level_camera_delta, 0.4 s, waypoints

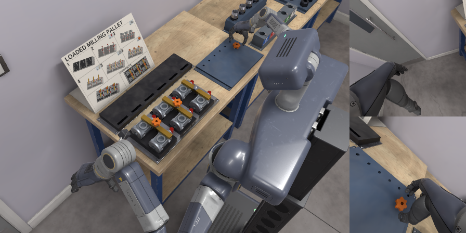R 380 1162 1365, 0 100 0, -82 0 57, 56, tips 15 11 125, 24 82 125, 6 82 125, -10 40 66, -21 39 59. L -211 943 414, 7 99 -13, 97 -10 -24, 96, tips 15 12 123, 21 -106 124, 4 -106 125, -13 -107 122, -28 -104 102. Base. Camera 1215, 3 81 59, 100 -3 0

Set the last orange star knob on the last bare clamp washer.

R500500500500500500498t500503500i499498500m500497500r500500500l500500499 L500500499500499501500 B500500500
